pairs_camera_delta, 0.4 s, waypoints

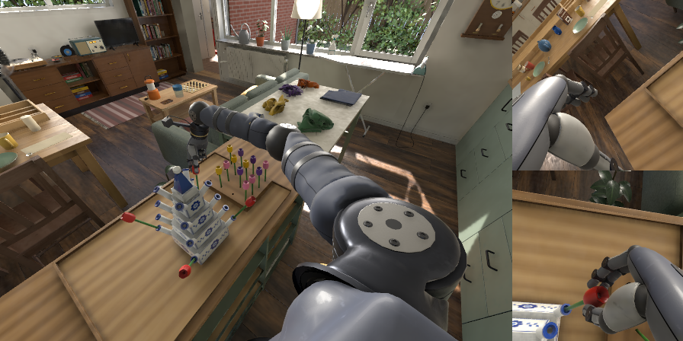R -233 -5 749, 6 98 17, -49 -12 86, 20, tips 15 29 125, 24 63 125, 6 64 126, -11 43 56, -22 42 51. L -553 156 203, 0 73 68, 72 48 -51, 96, tips 15 12 123, 21 -106 124, 4 -106 125, -13 -107 122, -28 -104 102. Base. Head -46 43. Camera 707, 0 -73 -68

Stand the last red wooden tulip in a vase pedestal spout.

R: position x=-1 y=-1 z=+0 rotation rx=+0.0 ry=+0.0 rz=+0.0 grip=+3 thumb thumb_x=+0 thumb_y=-2 thumb_z=+0 index index_x=+0 index_y=+2 index_z=+0 middle middle_x=+0 middle_y=+2 middle_z=+0 ring ring_x=+0 ring_y=+0 ring_z=+0 little little_x=+1 little_y=-1 little_z=+1 | L: position x=-1 y=+0 z=+0 | base forward=+0 left=+0 turn_left=+0.0 | head pan=+0.1 tilt=+0.0
